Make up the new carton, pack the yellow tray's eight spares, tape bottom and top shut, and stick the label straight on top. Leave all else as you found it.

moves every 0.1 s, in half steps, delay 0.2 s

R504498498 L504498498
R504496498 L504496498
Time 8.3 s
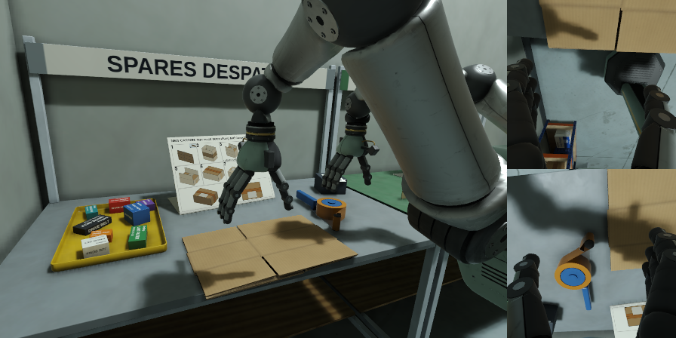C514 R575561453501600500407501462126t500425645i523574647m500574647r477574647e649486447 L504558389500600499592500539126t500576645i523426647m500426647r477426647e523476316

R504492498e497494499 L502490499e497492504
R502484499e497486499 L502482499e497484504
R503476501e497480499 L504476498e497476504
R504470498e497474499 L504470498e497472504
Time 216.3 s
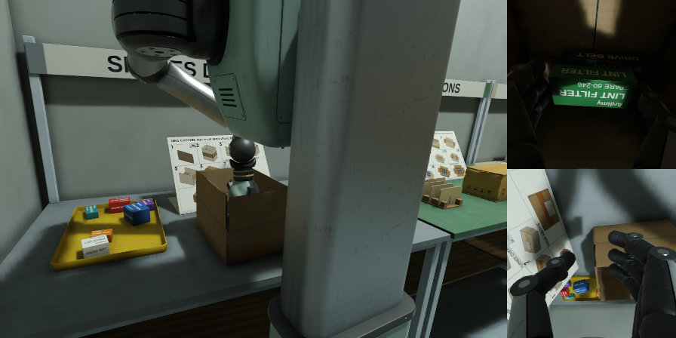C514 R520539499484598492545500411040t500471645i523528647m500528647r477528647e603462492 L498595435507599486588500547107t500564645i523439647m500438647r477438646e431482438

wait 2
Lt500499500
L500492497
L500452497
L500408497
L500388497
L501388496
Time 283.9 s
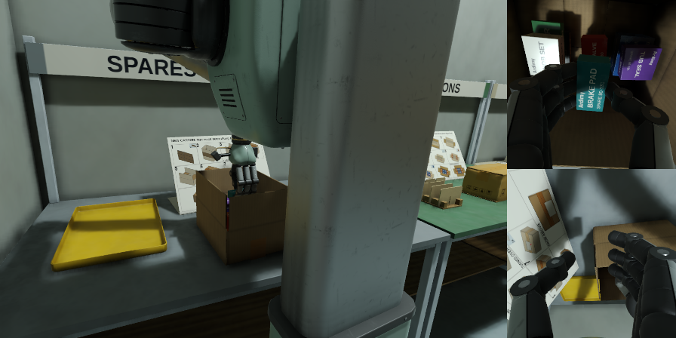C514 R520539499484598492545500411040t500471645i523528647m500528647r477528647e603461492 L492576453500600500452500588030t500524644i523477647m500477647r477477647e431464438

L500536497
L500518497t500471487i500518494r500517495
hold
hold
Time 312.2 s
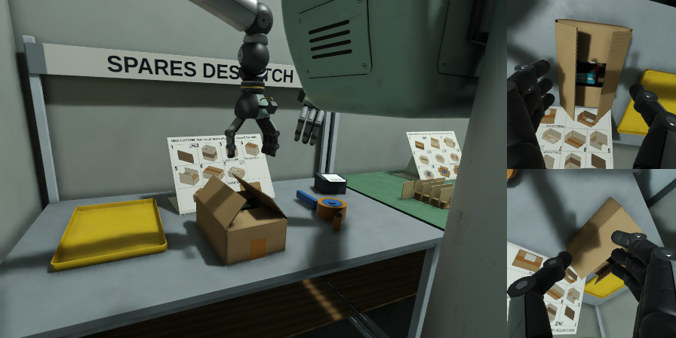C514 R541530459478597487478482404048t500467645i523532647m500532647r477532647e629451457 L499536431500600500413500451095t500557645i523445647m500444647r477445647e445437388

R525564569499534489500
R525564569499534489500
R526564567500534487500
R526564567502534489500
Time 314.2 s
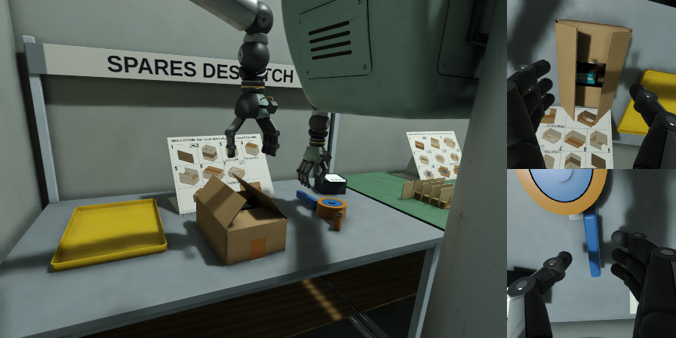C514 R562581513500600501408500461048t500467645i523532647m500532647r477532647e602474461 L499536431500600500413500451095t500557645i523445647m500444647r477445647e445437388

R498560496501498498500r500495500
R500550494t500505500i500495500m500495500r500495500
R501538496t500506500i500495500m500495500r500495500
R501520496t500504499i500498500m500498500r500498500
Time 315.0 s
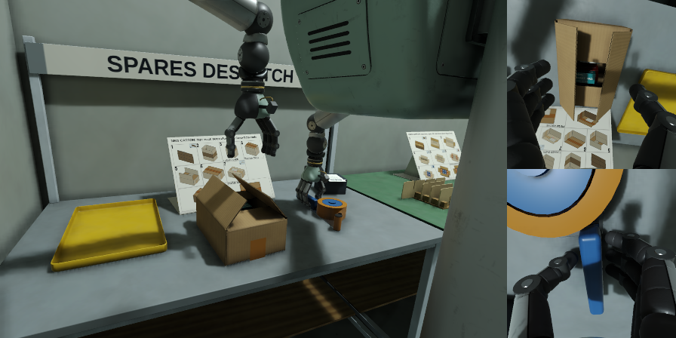C514 R562600513500600500409501459028t500478644i523523646m500523646r477523646e593485458 L499536431500600500413500451095t500557645i523445647m500444647r477445647e445437388

Rt500502501i500497500m500497500r500496500
Rt500502501i500496500m500496500
Rt500503501i500495500m500495500r500496501
Rt500504500i500495500m500495500r500496500
Rt500505500i500495500m500496500r500495500
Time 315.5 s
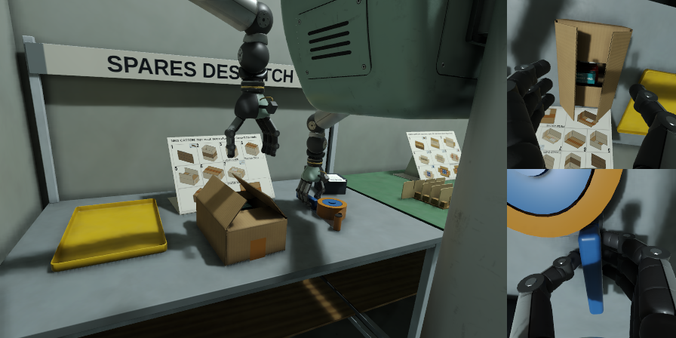C514 R562600513500600501409501459021t500480645i523519646m500519646r477519647e593485458 L499536431500600500413500451095t500557645i523445647m500444647r477445647e445437388

Rt500506498i500497499m500498499r500497499
Rt500517493i500492497m500492497r500491497
Rt500527486i500486494m500487494r500486494
Rt500528485i500485494m500485494r500484494
Rt500528485i500484494m500484495r500483494
Rm500485495
hold
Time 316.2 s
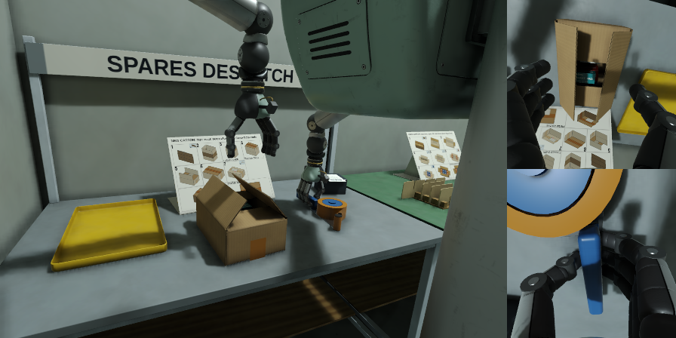C514 R562600513500600501409500459016t500483644i523516646m500516646r477516647e593485458 L499536431500600500413500451095t500557645i523445647m500444647r477445647e445437388

Rm500485494
R498496496500500500500
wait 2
R501496496
hold
R502488491506500502500
R505470485516500506500
R509454484522500508500e605476501
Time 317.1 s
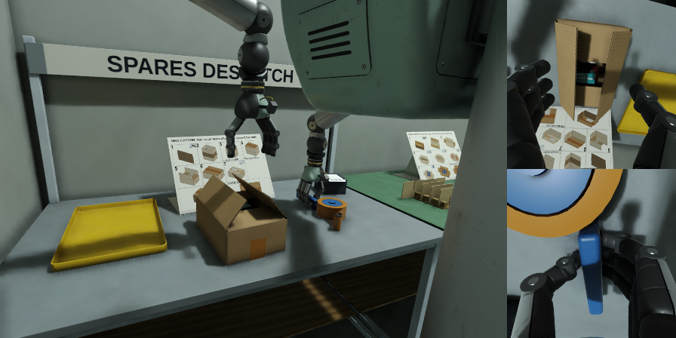C514 R562600513500600501409500459016t500483644i523516646m500516646r477516647e596484459 L499536431500600500413500450095t500557645i523445647m500444647r477445647e445437388

R507446485523500510500e601486489
R507444482526500512500e595488484
R509436474532500515500e607480473
R513428464538500517500e613476463
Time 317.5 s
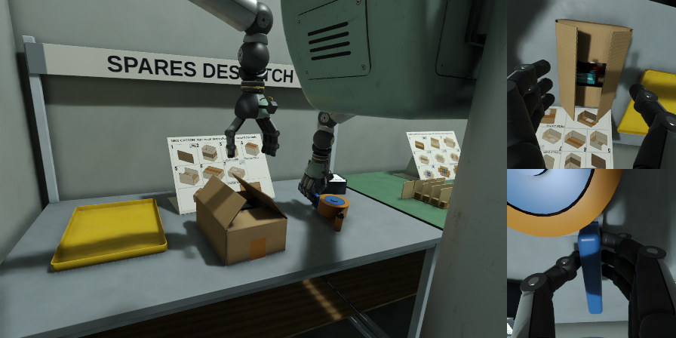C514 R563591510493598517409500459016t500483644i523516646m500516646r477516647e620479457 L500536431500600500413500451095t500557645i523445647m500444647r477445647e445437388

R519424453542500518500e615474452
R523422443546500521500e613476439
R524430439546500521500
R521446442538500517500
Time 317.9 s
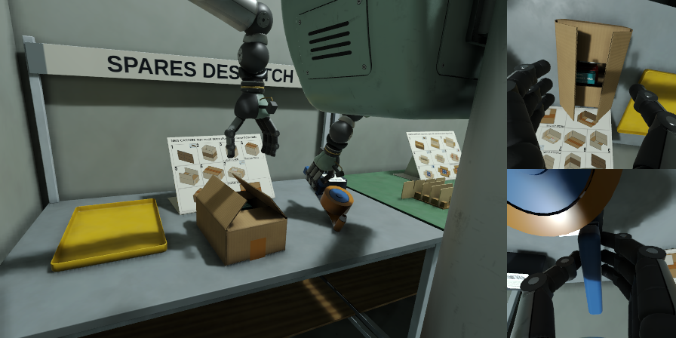C514 R566576503480587545409501459016t500483644i523516646m500516646r477516647e647474446 L499536431500600500413500450095t500557645i523445647m500444647r477445647e445437388

R519456448534500516500e560506443
R516458451532500515500e547514448
R520456452531500513500e532516459
R521450454529500512500e523516467
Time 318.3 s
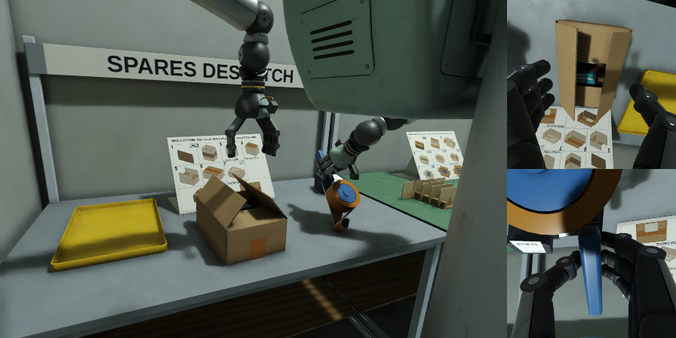C514 R571564491470568567409500459016t500483644i523517647m500516646r477516647e661474433 L499536431500600500413500450095t500557645i523445647m500444647r477445647e445437388

R516430469520500507500e523492473
R506408487
R495400496i500483493r500485494
R491406495500498500500
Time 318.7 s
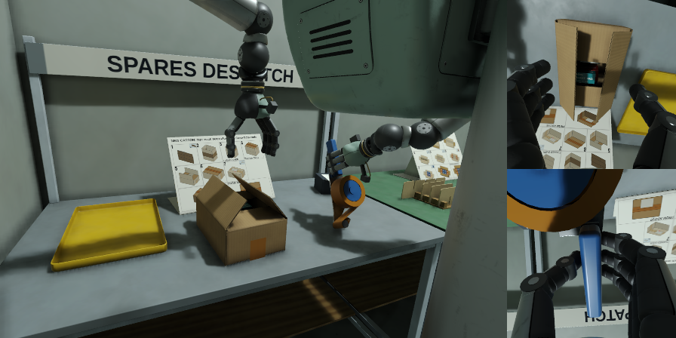C514 R575551484466553577409500459016t500483644i523517647m500516646r477516646e667471426 L499536431500600500413500450095t500557645i523445647m500444647r477445647e445437388

R485420495500484503500
R480436496499468504500
R473452495498454506500
R470468495498444509500
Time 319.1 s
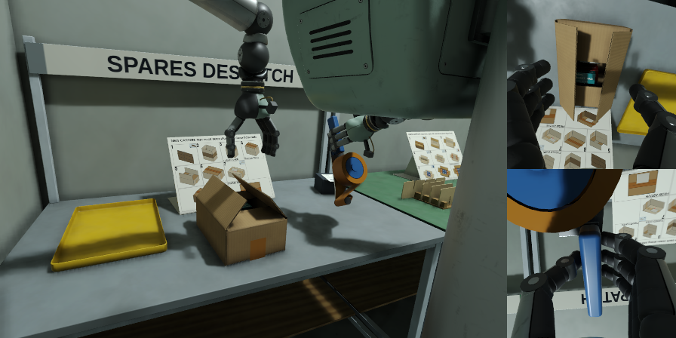C514 R572533484458552575412499452016t500483644i523517647m500516646r477516646e673459419 L499536431500600500413500450095t500557645i523445647m500444647r477445647e445437388

R466474497499440510500
R463476497501438511500
R460478497504440514500
R459476499506440518500
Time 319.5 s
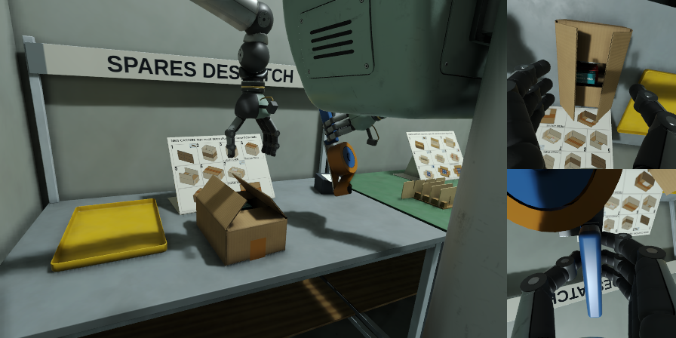C514 R565526483429548551439493421016t500483644i523517647m500516646r477516646e675455415 L499536431500600500413500451095t500557645i523445647m500444647r477445647e445437388

R459476499507442519500
R459476499509442521500
R459478496509444521500
R457478498510446525500
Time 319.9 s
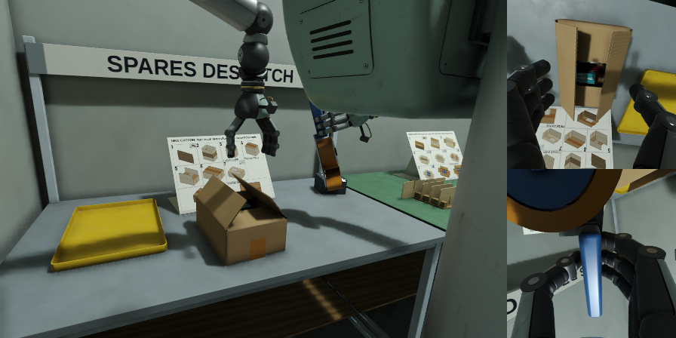C514 R555522483408535516480491402016t500483644i523517647m500516646r477516646e670461423 L499536431500600500413500451095t500557645i523445647m500444647r477445647e445437388

R456478496509448529500
R456478496509448529500
R456480496510448532500
R456480496510452532500
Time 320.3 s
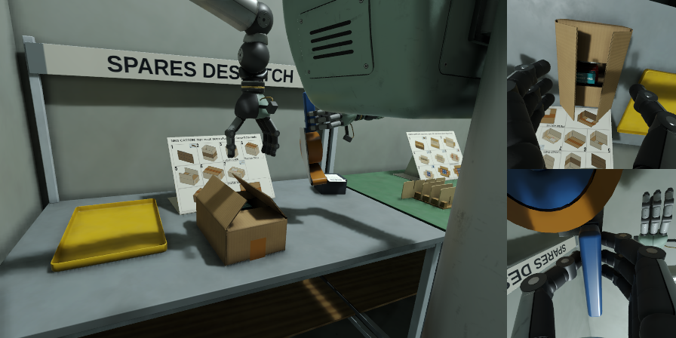C514 R546518482404516478522498402016t500483644i523517647m500516646r477516646e658473437 L499536431500600500413500451095t500557645i523445647m500444647r477445647e445437388

R471486494506470521500
R490490494i500482492
R501494493
hold
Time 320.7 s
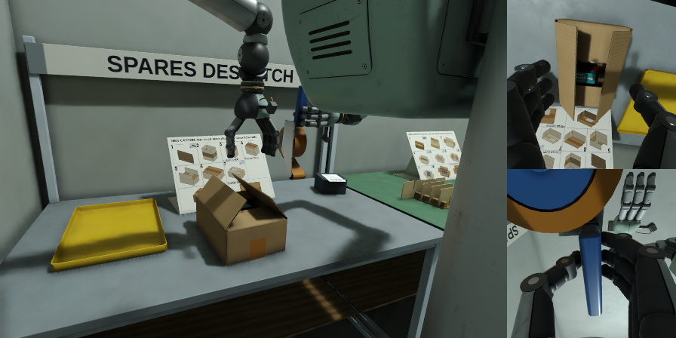C514 R539514482412500453547509412016t500483644i523517647m500516646r477516646e645478446 L499536431500600500413500450095t500557645i523445647m500444647r477445647e445437388

hold
hold
R494498498
R493498496
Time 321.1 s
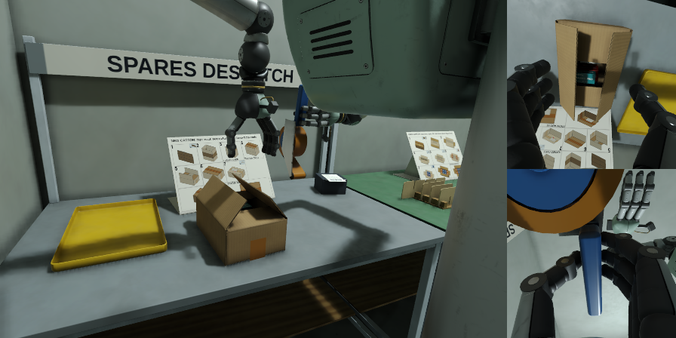C514 R539514482412500453547509412016t500483644i523517646m500516646r477516646e645478446 L500535431500600500413500451095t500557645i523445647m500444647r477445647e445437388

R495496496
hold
hold
hold
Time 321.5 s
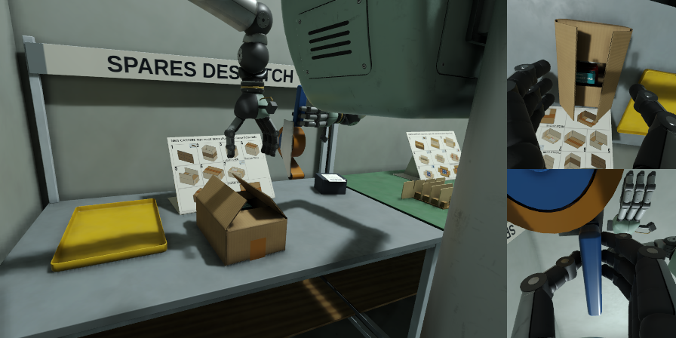C514 R538514482412500453547509412016t500483644i523517646m500516646r477516646e644478446 L499536431500600500413500450095t500557645i523445647m500444647r477445647e445437388

R457488498 L500512497e507496504
R415478498503500500500 L501526496e515490507
R396474498503498500500 L497530495
R398474499 L497528495500502500500
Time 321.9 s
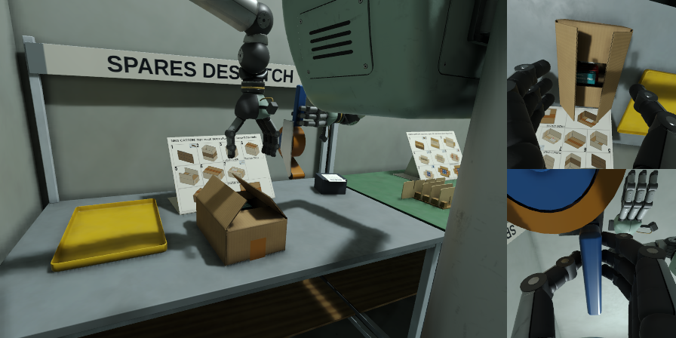C514 R533513482412500453547509412016t500483644i523517646m500516646r477516646e640479449 L500538431500600500413500450095t500557645i523445647m500444647r477445647e446436389

R401474499503500497500 L500530494
R402472498 L502530494
R405476497503500500500 L502528494501502498500
R402476497503500500500 L501528496
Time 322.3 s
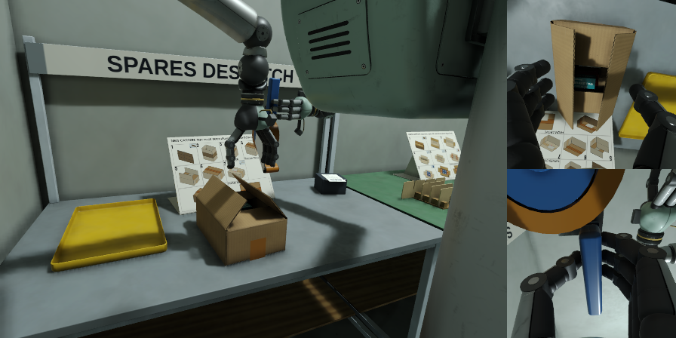C514 R510508483412502452548510413016t500483644i523517646m500516646r477516646e625480455 L499545431500600499413500451095t500557645i523445647m500444647r477445647e447440390

R403474499 L500530494
R410476497504500498500 L500528494502502501500
R443484496 L501516496
hold
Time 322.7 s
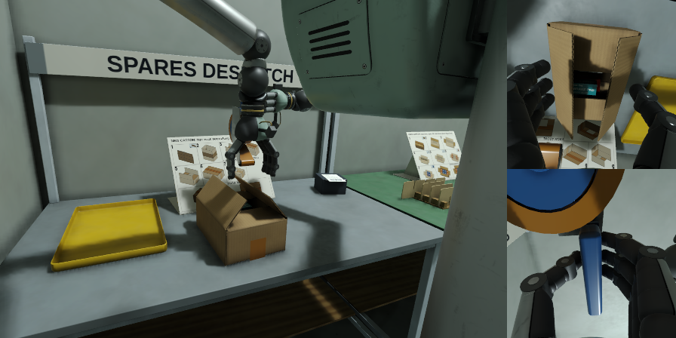C514 R489504483413503451549510413016t500483644i523517646m500516646r477516646e608479459 L500551430500600500412500452095t500557645i523445647m500444647r477445647e447444391

R504496495500502500500
hold
hold
hold
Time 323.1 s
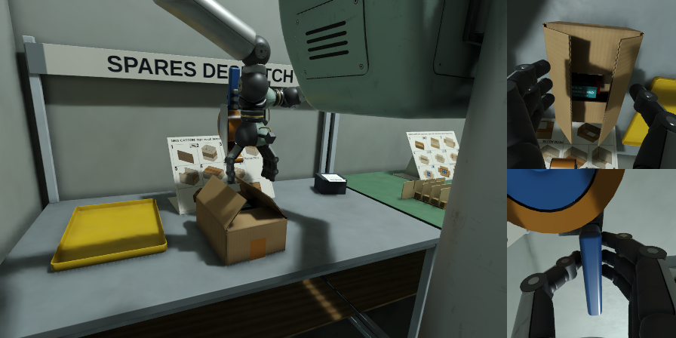C514 R484503483413504451549511413016t500483644i523517646m500516646r477516646e607479460 L500553430500600500412500453095t500557645i523445647m500444647r477445647e447445391

L495498496
L494498495
R501496496 L495498493
hold
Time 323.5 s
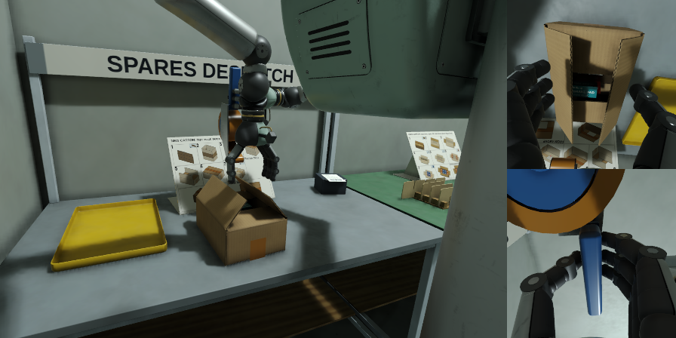C514 R484503483413504452549511413016t500483644i523517646m500516646r477516646e607479460 L500553430500600500412500453095t500557645i523445647m500444647r477445647e447445391

hold
R501496496
L498512499t500496500i500503500m500501500r500502500
R498498493 L497554500t500492500i500506500m500505500r500505500e511530512
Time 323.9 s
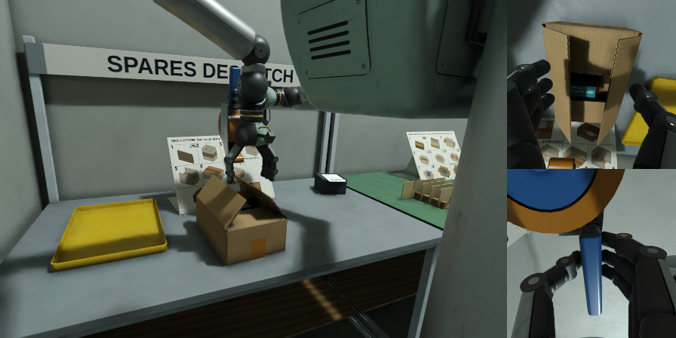C514 R485503483413504452549511413016t500483644i523517646m500516646r477516646e607479460 L499553430500600500412500453095t500557645i523445647m500444647r477445647e446445391

R494504489 L497584500500502500500t500489500i500509500m500508500r500509500
R484516481503500503500 L500570500t500490500i500511500m500511500r500511500
R475528474507502504500 L498546499i500512500m500511500r500511500
R471534467507502504500 L498536496t500507500i500498500m500511500r500497500
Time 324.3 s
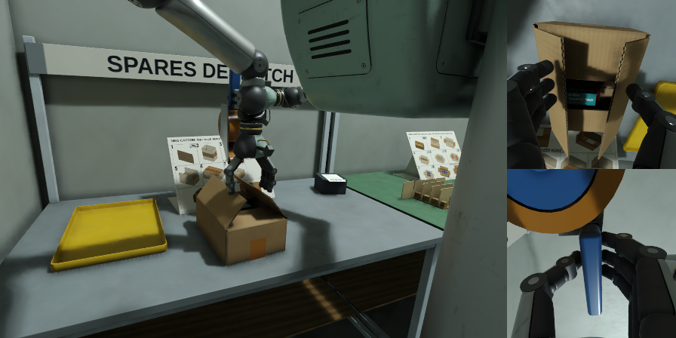C514 R484504482413504452548511413016t500483644i523517646m500516646r477516646e606480459 L499565430500600500411500453082t500550645i523451646m500450647r477451647e449453394

R475538468506502502500 L498532496t500501500i500500501m500499500r500499500
R481544473506500502500 L498530496i500499500m500495500r500499500
R487550481 L498528496t500494500i500506500m500499500r500506500
R490550484t500527486 L498528496t500494500m500503500r500506500
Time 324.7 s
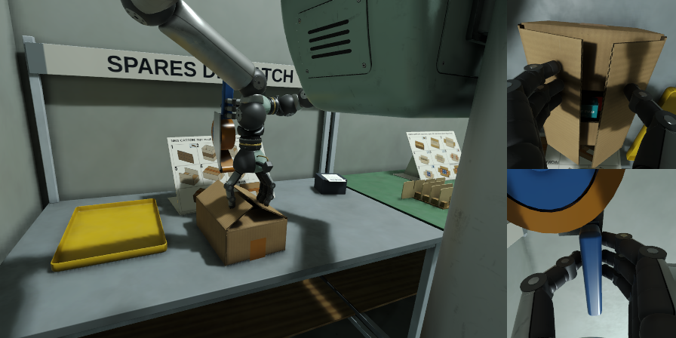C514 R478513476412505453547516413016t500483644i523517646m500516646r477516646e603485458 L499572431500600500411500454076t500551645i523454647m500458647r477453647e450458394

R492544485502502501500 L498528496t500494500i500506500m500505500r500506500
R495522490 Lt500493500i500506500m500506500r500506500
R500504494 Lt500491500i500507500m500506500r500507500
R500496497
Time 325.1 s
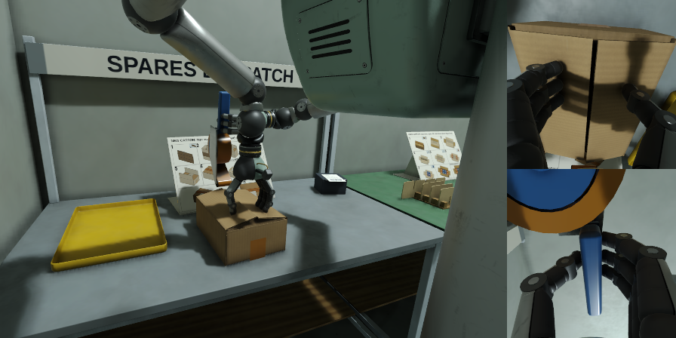C514 R476523473412504453547517413016t500483644i523517646m500516646r477516646e600490456 L499577431500600500411500454071t500546645i523459646m500458647r477458647e451460395

Lt500489500i500507500m500507500r500507500
Lt500487499i500507499m500507499r500507499
R500500497 Lt500486499i500508499m500507499r500507499
R498510499503500500500 Lt500485498m500507499r500508499
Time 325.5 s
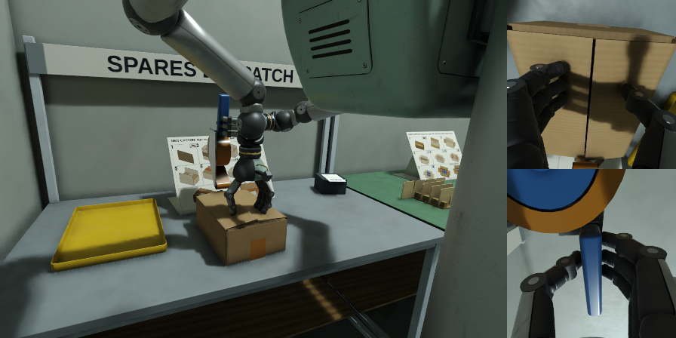C514 R476524473412504453547517413016t500483644i523517646m500516646r477516646e601490456 L499577431500600500411500454064t500544645i523464646m500463647r477463647e450460395

R498518499 Lt500485498i500505500m500506500
R498522499 Lt500486498m500505500
R498520499503500500500 Lt500488498
R500512497 Lt500506502i500496501m500496501r500495501
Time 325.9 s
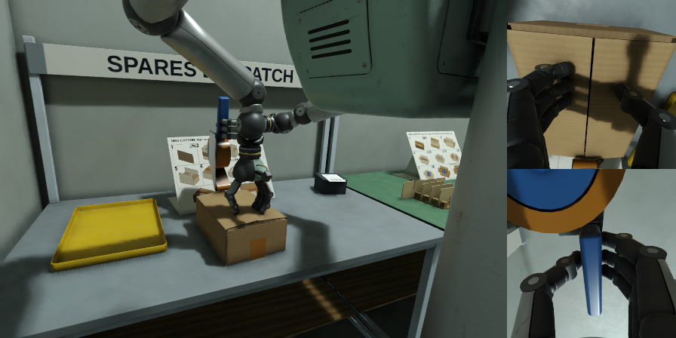C514 R476527474412505453547518413016t500483644i523517646m500516646r477516646e599491456 L499577431500600500411500454046t500532643i523469646m500469646r477470646e451461395

Lt500511502i500492501m500492501r500493501
Li500491501m500491501
Li500492501m500492501r500495500
Li500494501m500494501
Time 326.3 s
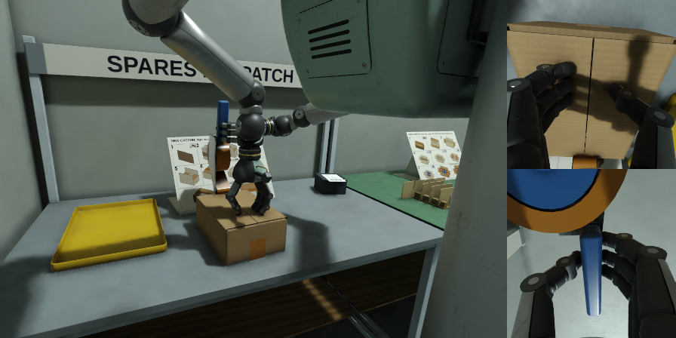C514 R476528474412505453547518414016t500483644i523517646m500516646r477516646e598491456 L499578430500600500411500454048t500533644i523467646m500467646r477467646e450461394

R501504498
R499504502 Lr500500501
R497506503 Lm500497500r500501500
R501506496 Li500498500r500501500
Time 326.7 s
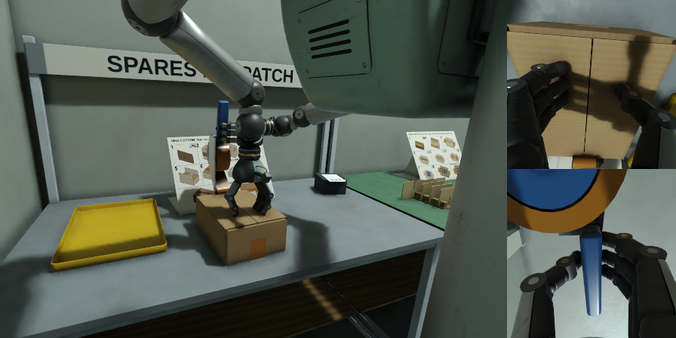C514 R476528474412505453547518414016t500483644i523517646m500516646r477516646e598491456 L499578430500600500411500454057t500537645i523462647m500462647r477463646e450461394

R507504485t500527487i500480492m500484494r500486495 Li500499500m500498500
R515504473 Lm500499500
R521506463e531500500 Lm500501500
R522506456 Li500500501
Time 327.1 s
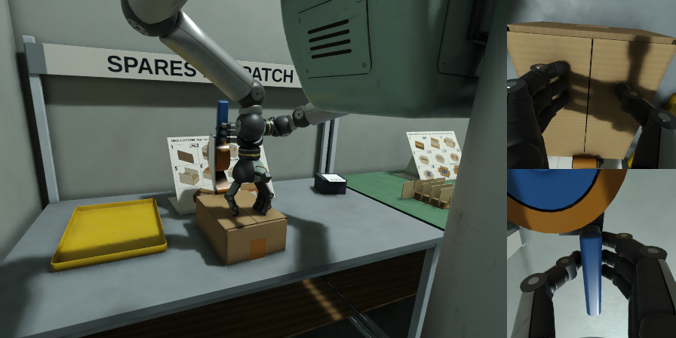C514 R476528473412505453547519414016t500483644i523517646m500516646r477516647e600491456 L499578430500600500411500454058t500537645i523462647m500461647r477464647e450461394

R523504454 Lm500501500
R522504456 Lm500501500
R521504460 L494488495t500504500i500497500m500499500r500497500
R516506466 L476454485t500507500i500493500m500496500r500494500e475464486
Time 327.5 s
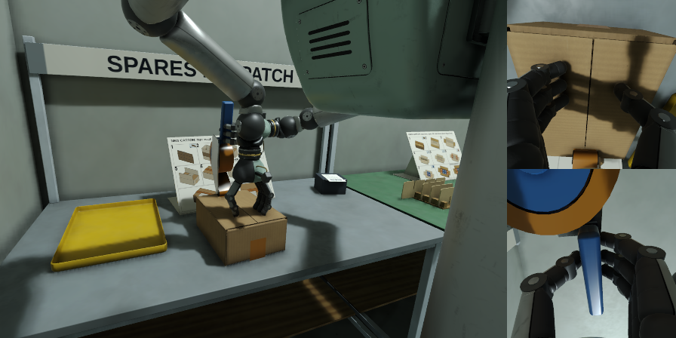C514 R481529464412505453547519414016t500483644i523516646m500516646r477516647e609491455 L499578430500600500411500454057t500537645i523463647m500462647r477464647e450461394

R512506474 L454428477t500510500i500491499m500492500r500490500e457444471
R510504477 L428442464t500512500i500490499m500490500r500489500e437448454
R508504478t500527486i500483492m500485494r500485494 L409470456t500512500i500490500m500488500r500488500e429468442
R507506480 L400484456t500513500i500489500m500488500r500488500e433480437
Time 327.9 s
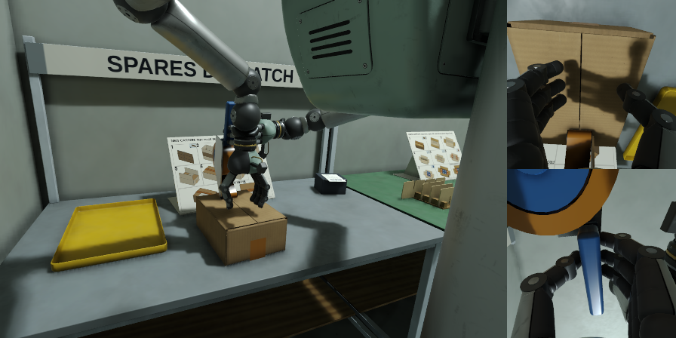C514 R484529459412505453547519414016t500482645i523515646m500516646r477516647e614491454 L492568427500600501411500454069t500544645i523456647m500457647r477457647e441452388

R509506484 L399490455t500513500i500489500m500488500r500488500e435484431
R511504481 L399488458t500514500i500488500m500488500r500488500e432500420
R512504476 L405490463t500512500i500488500m500489500r500489500e440510425
R515504471 L421492482500500500500t500513500i500488500m500489500r500489500
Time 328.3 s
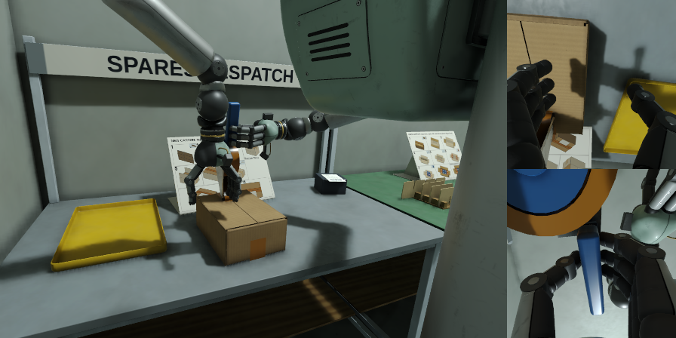C514 R486529455412505453547520414016t500482645i523515646m500516646r477517647e617492454 L470564418500600500411500454097t500558645i523443647m500443647r477443647e425449372

R517506467 L439494506t500511500i500489499m500489499r500489499
R520506464 L460496531t500511499i500490498m500489498r500489498
R524506460 L476498553t500511496i500490496m500489496r500489496
R527506457 L483498559t500513494i500489494m500489494r500489494
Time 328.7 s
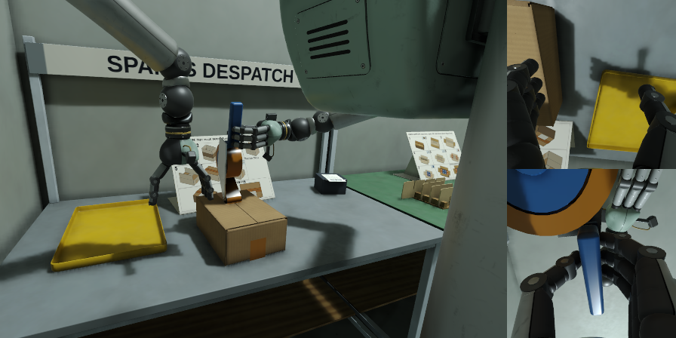C514 R488529449412505453547520414016t500482645i523515646m500516646r477516647e621492452 L454563416501600500411501454126t500572645i523428646m500428647r477429646e420449364

R526506454 L486498559t500513492i500488493m500488493r500488493
R526506451 L490498555t500514491i500488492m500488492r500488492
R526506451 L495498549t500513490i500488492m500488492r500488492e530502539
R526506451501500498500 L503498542t500513489i500487491m500487491r500487491
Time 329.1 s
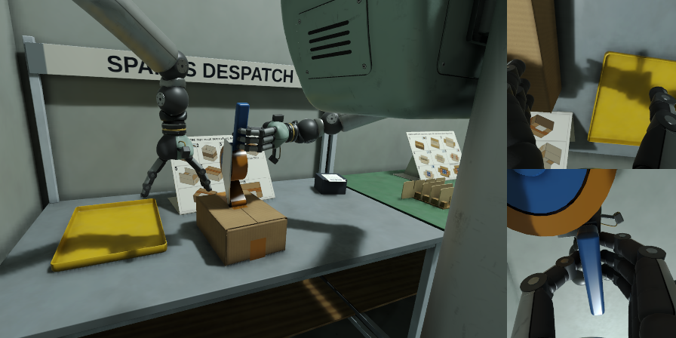C514 R493529440412505453547520414016t500482645i523515646m500516646r477517647e627491450 L450563429500600500411500454126t500585639i523416640m500415640r477415640e425450372

R526506451503500500500 L510500538t500512489i500487492m500488492r500488492
R526506451504498501500 L519502530r500491494
R526506451504498501500 L525502526
R525506450504500501500i500484493r500484493 L527502523
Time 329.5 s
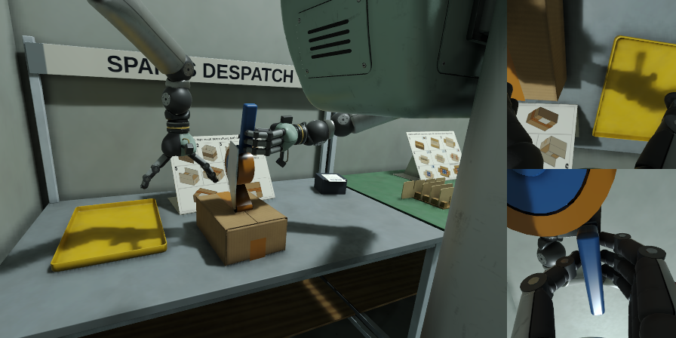C514 R498529431412505453546522414016t500482645i523515646m500516646r477517647e633491448 L451563439500600500411500453126t500599628i523400630m500400631r477401631e431451379

R525506450504500501500 L530502523
R525506450504500501500e515494495 L536504526
R525506450507500501500e516494493 L549508532
R525506453515500505500e519498490 L568516537
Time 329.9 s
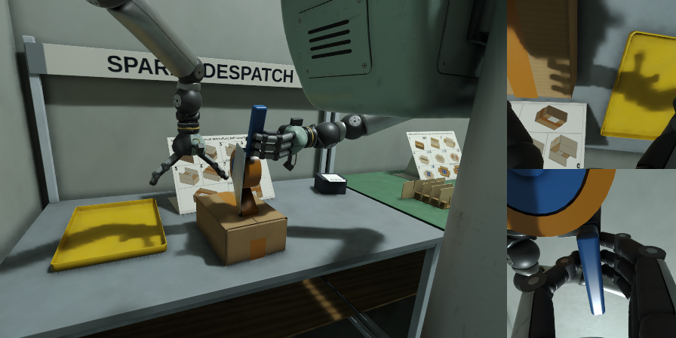C514 R503529421412504453546527415016t500482644i523515646m500516646r477517647e638490445 L458564445500600500411500454126t500602625i523397629m500398629r477398629e437453385

R526508451518500507500e518500489 L586520545
R525508453519500508500 L593524548
R522504459518500510500 L583526542
R515502471510498506500 L553534524
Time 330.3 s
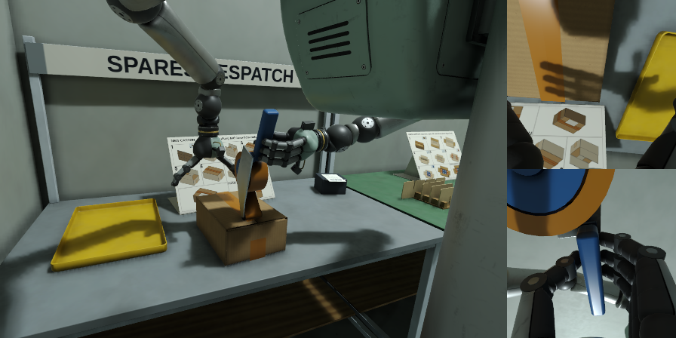C514 R508530411411505454544539419016t500483644i523515646m500516646r477517646e643490443 L474568454500600500411500454126t500602625i523397629m500398629r477398629e451459395

R504502483504498501500 L522538508
R498500490 L503542500e523530510
L497544497e520530507
L497544497e520532507
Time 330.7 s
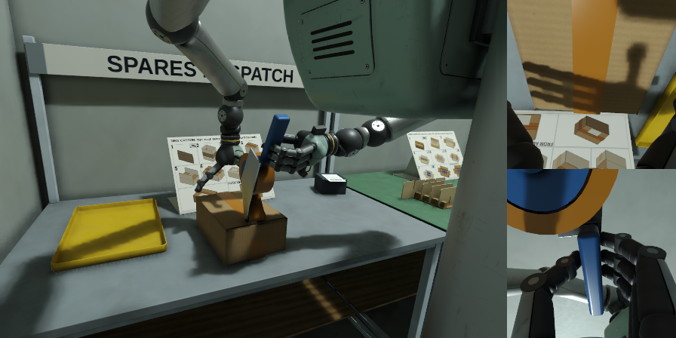C514 R511531406411505454543546422016t500483644i523516646m500516646r477516646e644490442 L484576459500600500411500453126t500602625i523397629m500398629r477398629e460466399

L501540496
L501520498
hold
Li500501500
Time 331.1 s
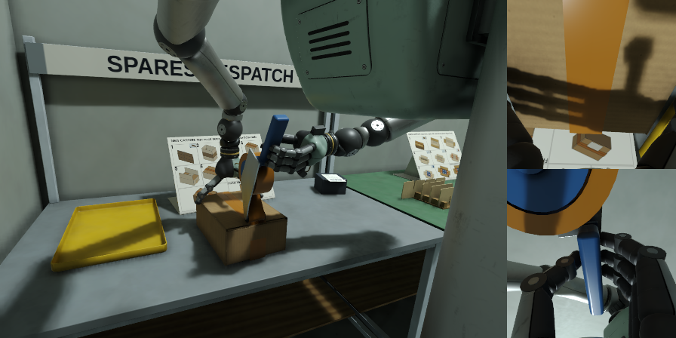C514 R511531406411505454543546422016t500483644i523516646m500516646r477516646e644490442 L484585459501600500411500453126t500602625i523397628m500397628r477398628e463471400

Lt500498502i500504502
Lt500495505i500501500
Lt500491508
L497500495t500499501i500501501m500501501r500501501
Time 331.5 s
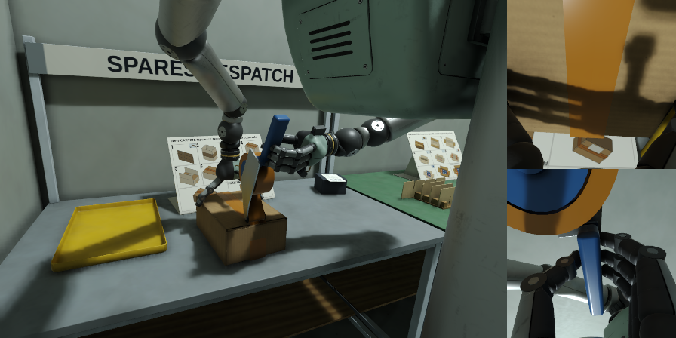C514 R511531406411505454543546422016t500483644i523516646m500516646r477516646e644490442 L484585460501600500411501454126t500602625i523399629m500397628r477398628e463471399

Lt500498501i500503503m500502502r500502502
Lt500499500i500504503m500503502r500503502
Lt500498502i500507505m500504503r500504503
hold
Lm500502502r500502502
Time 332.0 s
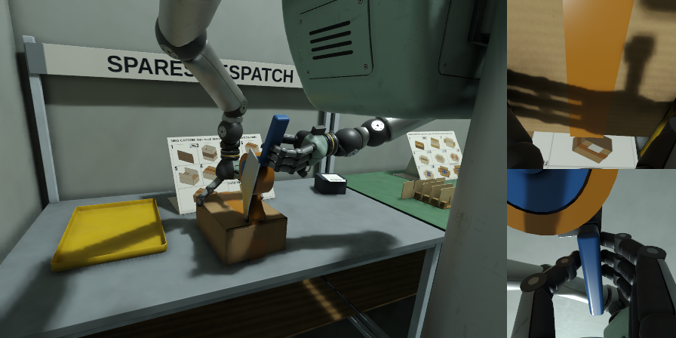C514 R511531406411505454543546422016t500483644i523516646m500516646r477516646e644490442 L484585460501600500411501453126t500601626i523399630m500399629r477399629e463471399

R506504484507500504500 Li500504503r500501501
R523518449528500513500
R539532420544500522500 Lm500502501
R541536419547500525500
R532534432541500522500
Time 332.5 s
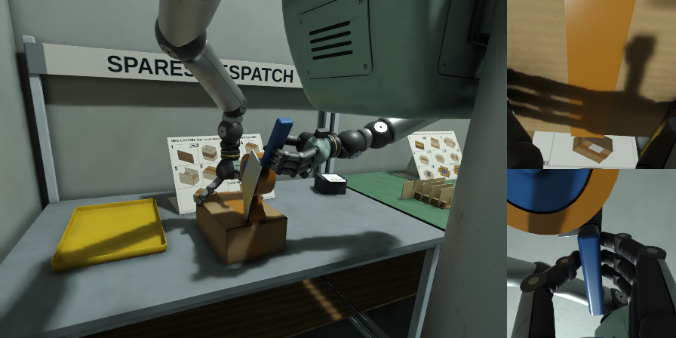C514 R515534399411505454539560430016t500483644i523516646m500516646r477516646e647491439 L484585460501600500411501453126t500601626i523399630m500399629r477399629e463471399

R520530452531500516500
R512530468524500512500
R511530475521500510500e493512499
R511530475521500510500
